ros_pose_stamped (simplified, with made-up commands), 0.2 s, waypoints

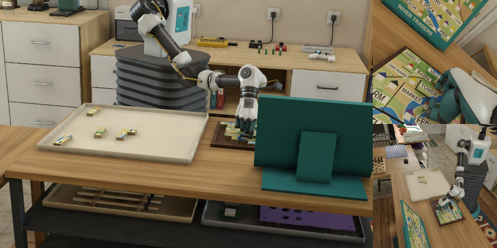R 634 -287 20, 0 3 -100, 51 -86 -3, 13, tips 18 27 107, 18 65 108, 6 45 62, -10 43 56, -22 42 51. Base. Camera 1515 -1796 708, -57 74 -35, 78 62 3
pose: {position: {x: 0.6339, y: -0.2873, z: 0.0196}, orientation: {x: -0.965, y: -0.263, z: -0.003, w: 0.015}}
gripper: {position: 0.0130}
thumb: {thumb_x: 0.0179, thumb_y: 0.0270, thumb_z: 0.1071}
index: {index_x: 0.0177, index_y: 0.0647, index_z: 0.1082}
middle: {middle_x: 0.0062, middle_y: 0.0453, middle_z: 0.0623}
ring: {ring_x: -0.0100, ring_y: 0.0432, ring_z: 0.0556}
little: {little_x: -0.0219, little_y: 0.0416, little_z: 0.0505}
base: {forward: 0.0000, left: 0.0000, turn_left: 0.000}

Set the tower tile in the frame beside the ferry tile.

pose: {position: {x: 0.6358, y: -0.2864, z: 0.0201}, orientation: {x: -0.965, y: -0.263, z: -0.003, w: 0.015}}
gripper: {position: 0.0000}
thumb: {thumb_x: 0.0179, thumb_y: 0.0290, thumb_z: 0.1061}
index: {index_x: 0.0187, index_y: 0.0617, index_z: 0.1072}
middle: {middle_x: 0.0063, middle_y: 0.0453, middle_z: 0.0623}
ring: {ring_x: -0.0103, ring_y: 0.0426, ring_z: 0.0557}
little: {little_x: -0.0215, little_y: 0.0417, little_z: 0.0505}
